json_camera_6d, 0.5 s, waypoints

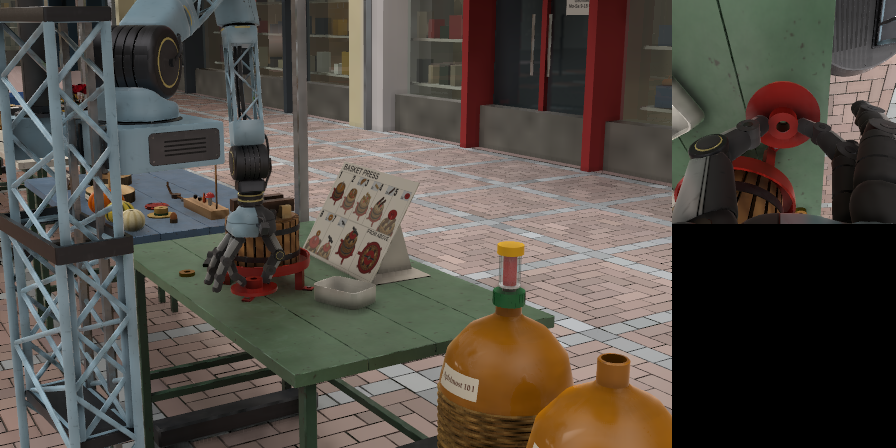R -198 126 2164, 1 97 22, -93 10 -36, 34, tips 0 -31 175, 30 96 176, 0 26 177, -30 101 173. Camera 707, -1 -97 -23
{"arm": {"position": [-0.198, 0.126, 2.164], "rotation": [0.368, 0.203, -0.907, -0.930, 0.096, -0.356], "gripper": 0.034, "thumb": [0.000, -0.031, 0.175], "index": [0.030, 0.096, 0.176], "middle": [0.000, 0.026, 0.177], "ring": [-0.030, 0.101, 0.173]}}

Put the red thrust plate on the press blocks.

{"arm": {"position": [-0.211, -0.009, 2.173], "rotation": [0.414, 0.199, -0.888, -0.910, 0.104, -0.401], "gripper": 0.019, "thumb": [0.000, -0.008, 0.167], "index": [0.030, 0.094, 0.176], "middle": [0.000, -0.008, 0.162], "ring": [-0.030, 0.096, 0.176]}}
